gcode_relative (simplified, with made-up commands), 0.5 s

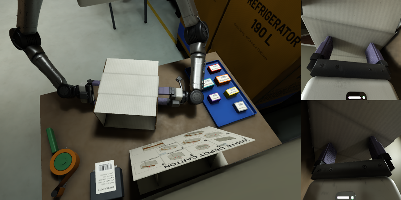R 332 -172 95, 37 93 0, -53 21 82, 90. L 442 99 94, -37 -93 -1, -1 1 -100, 90. Base. Camera 820 -102 808, -46 18 -87, 33 94 2

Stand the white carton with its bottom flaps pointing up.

T1 G91 G1 X14.5 Y-1.9 Z53.8 A7.8 B18.2 C4.8 S89.6
T2 G91 G1 X-1.4 Y3.3 Z53.5 A7.5 B17.9 C4.4 S90.2
